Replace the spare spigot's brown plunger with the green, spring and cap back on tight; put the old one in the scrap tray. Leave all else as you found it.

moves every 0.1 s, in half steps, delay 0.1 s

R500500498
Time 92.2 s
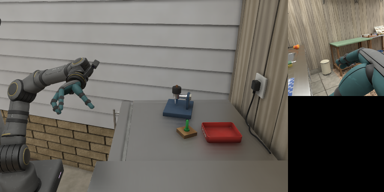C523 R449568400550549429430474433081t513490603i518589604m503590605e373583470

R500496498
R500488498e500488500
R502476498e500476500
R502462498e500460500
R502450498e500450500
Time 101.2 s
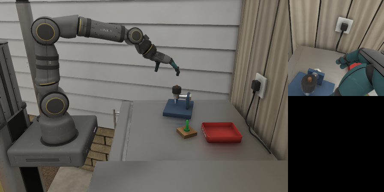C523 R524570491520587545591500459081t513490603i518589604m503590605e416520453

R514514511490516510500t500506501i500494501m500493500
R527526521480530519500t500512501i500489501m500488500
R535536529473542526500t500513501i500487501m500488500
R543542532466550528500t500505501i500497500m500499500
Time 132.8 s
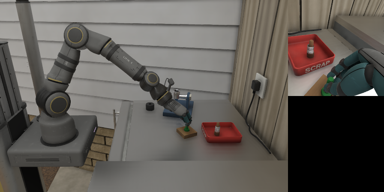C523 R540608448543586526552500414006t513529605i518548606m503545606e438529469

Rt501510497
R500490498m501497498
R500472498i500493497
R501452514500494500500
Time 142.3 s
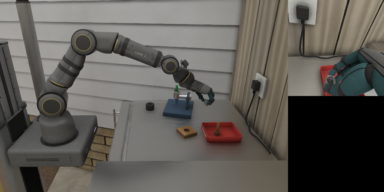C523 R560591459533586539578499437012t512529604i518554605m503551605e446530458

R425450643495450505500t501510497
R426456639495452505500
R431466634495454503500
R441484609497462504500
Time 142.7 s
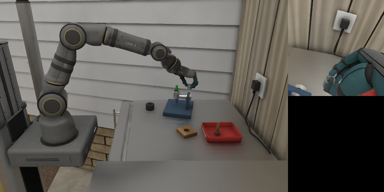C523 R546582486518588544593499464011t513529604i518554605m504551605e436526458

R460506574497472504500
R478516541500484502500
hold
hold
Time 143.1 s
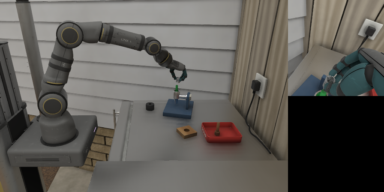C523 R537581501509589545598500481011t513529604i518554605m504551605e434525459

hold
R500500498
hold
R500500498
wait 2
R501500496
hold
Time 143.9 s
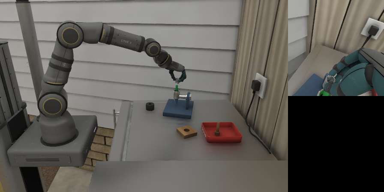C523 R537582501508589545598500482011t513529604i518554605m504551605e434525459

hold
hold
R498506500494500499500
R498514500489500496500
R498524500489500496500
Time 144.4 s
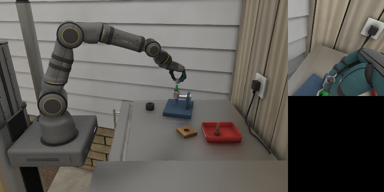C523 R537582501508589545598500482011t513529604i518554605m504551605e434525459

R498532498
R498536498
R500536498
R500536498
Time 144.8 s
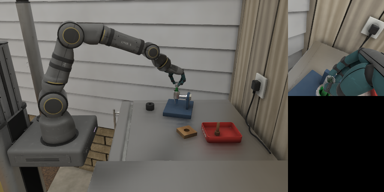C523 R537587501510591541598497482011t513529604i518554605m504551605e434525460

R500532498
R500522498
hold
R500502498
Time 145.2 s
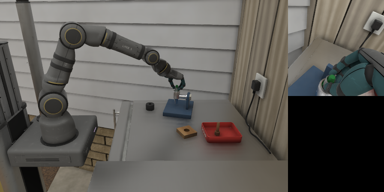C523 R537592501510591540598497482011t513529604i518554605m504551605e435526461

hold
hold
R500498498500498500500t500505499i500497499m500498499
R500500498500496500500t501500500i500499500m500499500
R500500498500494500500t500499500i500501500m500501500
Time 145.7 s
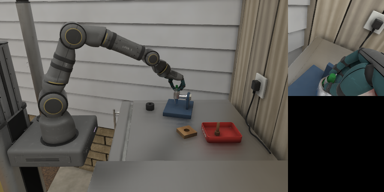C523 R536593501510591540598497482012t513528604i518554605m504551605e436526461

R502500498500492500500t500499500i500502500m500502500
Rt500498500i500503500m500503500
R502494498500494500500t500498500i500503500m500503500
R500478500t500491500i500508500m500509500
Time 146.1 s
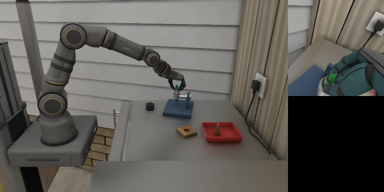C523 R537593501509591541599497486015t513526605i518556605m504553606e436526460

R496458499500494500500t500486500i500513500m500513500
R486440501494484497500t500484500i500515500m500515500
R471434505489468496500i500509500
R450450507479448492500i500502500
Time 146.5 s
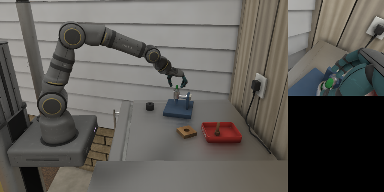C523 R536588501507591540599497490042t513513605i518569605m504566606e435525459

R435474512473432491500
R424506514470422488500
R422534516470418488500
R420568516470416488500
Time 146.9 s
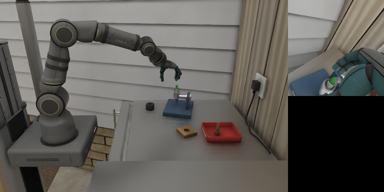C523 R528582502502595531598493518051t513508605i518572605m504571606e429523456

R420594516469416490500
R422608514469420490500
R428606513471426491500
R446590508479444492500
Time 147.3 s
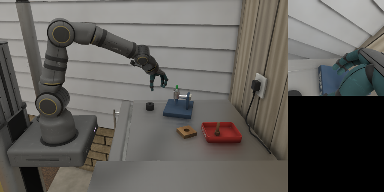C523 R515593504498599513579494561051t513508605i518571605m504571606e428522455

R464570506487464495500
R484542501492482499500
hold
hold
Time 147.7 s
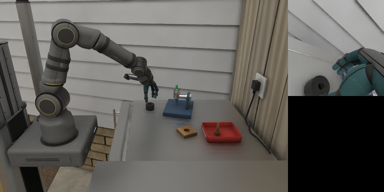C523 R506608505500600500556500583051t513508605i518571605m504571606e431523455

R500500498500500500500
hold
hold
hold
R502516498
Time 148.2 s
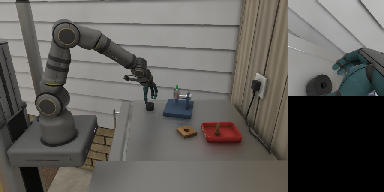C523 R506609505500600500555500584051t513508605i518571605m504571606e431524455

R502534498
R502548498
R502548500
R500534500
